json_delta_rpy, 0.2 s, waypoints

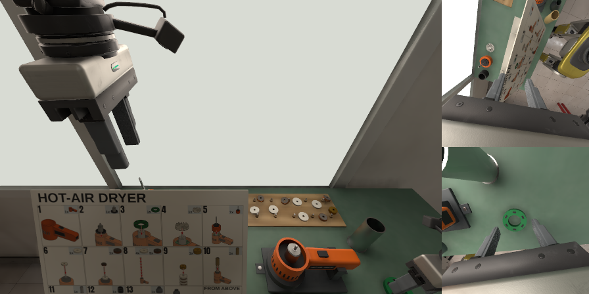R 319 -391 865, -1 9 -100, 19 -98 -9, 67. L 300 180 1206, 0 0 -100, -97 -24 0, 42. Base. Head 9 37. Camera 125 14 1358, 79 13 -61, 16 -99 0

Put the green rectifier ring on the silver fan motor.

{"right": {"position": {"x": 1.5, "y": 4.2, "z": -2.0}, "rotation": {"roll": -4.5, "pitch": -0.2, "yaw": 1.5}}, "left": {"position": {"x": 0.2, "y": 0.0, "z": -0.1}, "rotation": {"roll": -0.1, "pitch": -0.1, "yaw": 0.0}}, "base": {"forward": -0.1, "left": 0.0, "turn_left": 0.0}}
